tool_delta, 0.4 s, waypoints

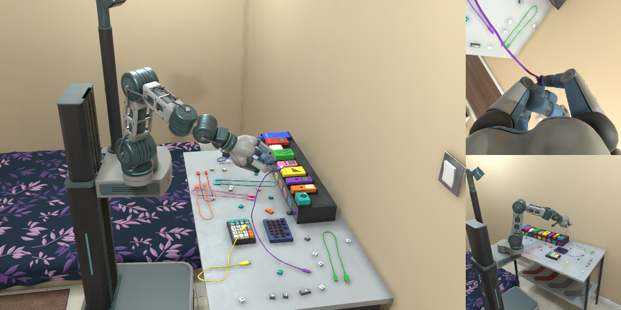R 145 752 1367, 84 54 6, 53 -84 5, 0, tips 0 21 128, 9 0 153, 0 -19 96, -9 0 153. Base. Camera 1115, 1 46 89, 100 -2 0

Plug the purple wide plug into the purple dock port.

R544445506515525482500t500506493i483500488m500495502r517500488
